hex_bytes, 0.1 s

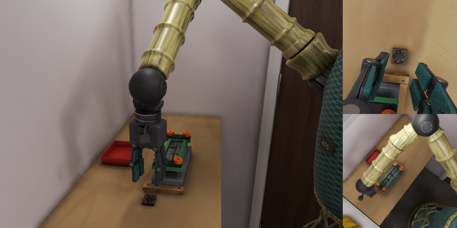R -54 405 674, 0 100 0, -95 0 33, 47. Camera 1364, 0 34 94, 100 -1 0

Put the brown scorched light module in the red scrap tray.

82D7FF8688047F873F93F
